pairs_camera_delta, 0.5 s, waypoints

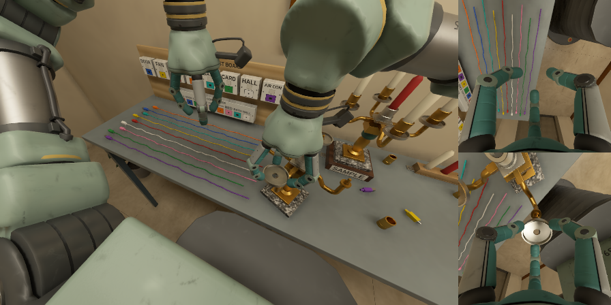R 98 38 318, 0 68 74, -26 71 -65, 48, tips 0 -28 146, 30 17 146, -29 17 146. L -62 -93 346, 0 68 74, 23 72 -66, 46, tips 0 31 146, 27 -15 146, -27 -16 147. Base. Camera 498, 0 -68 -73

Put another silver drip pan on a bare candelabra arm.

R: position x=+21 y=+6 z=+15 rotation rx=-0.1 ry=+0.4 rz=-0.3 grip=-15 thumb thumb_x=+0 thumb_y=+7 thumb_z=-2 index index_x=-9 index_y=-5 index_z=-2 middle middle_x=+9 middle_y=-6 middle_z=-3 | L: position x=+0 y=+0 z=+0 rotation rx=+0.1 ry=-0.1 rz=+0.1 grip=+1 thumb thumb_x=+0 thumb_y=+0 thumb_z=+0 index index_x=+0 index_y=+0 index_z=+0 middle middle_x=+0 middle_y=+0 middle_z=+0 | base forward=+0 left=+0 turn_left=+0.0
